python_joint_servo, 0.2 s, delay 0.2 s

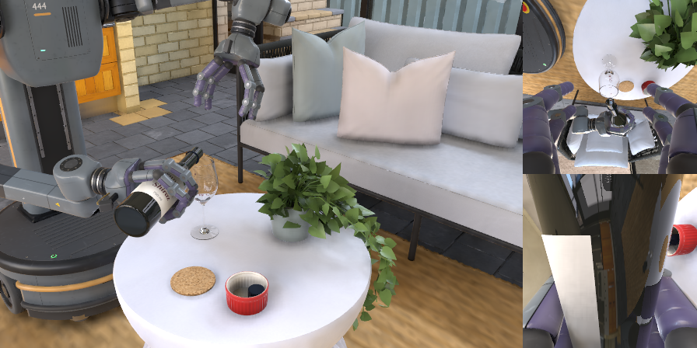R joints 9 21 -26 89 -51 3 -102, 789 -87 682, 89 45 0, -3 5 -100, 0, tips 22 -7 172, 22 7 170, -22 7 170, -22 -7 170. L joints 109 60 -112 94 -61 68 37, 632 161 777, 8 -42 -91, 98 18 0, 119, tips 22 69 176, 22 -69 176, -22 -69 176, -22 70 176. Torso joints 361. Camera 1487 -600 1137, -62 65 -43, 72 69 0
right.servo_j([0.163, 0.372, -0.451, 1.562, -0.894, 0.055, -1.783])
right.gripper.move(0.000)
right.move_thumb(0.022, -0.007, 0.172)
right.move_index(0.022, 0.007, 0.170)
right.move_middle(-0.022, 0.007, 0.170)
right.move_ring(-0.022, -0.007, 0.170)
left.servo_j([1.895, 1.039, -1.950, 1.634, -1.069, 1.179, 0.649])
left.gripper.move(0.119)
left.move_thumb(0.022, 0.069, 0.176)
left.move_index(0.022, -0.069, 0.176)
left.move_middle(-0.022, -0.069, 0.176)
left.move_ring(-0.022, 0.070, 0.176)
torso.move(0.361)

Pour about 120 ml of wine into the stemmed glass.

right.servo_j([0.189, 0.427, -0.496, 1.577, -0.896, 0.022, -1.756])
right.move_thumb(0.022, 0.011, 0.163)
right.move_index(0.022, -0.017, 0.157)
right.move_middle(-0.022, -0.017, 0.157)
right.move_ring(-0.022, 0.017, 0.157)
left.servo_j([1.896, 1.041, -1.950, 1.636, -1.070, 1.179, 0.650])
left.move_middle(-0.022, -0.070, 0.176)
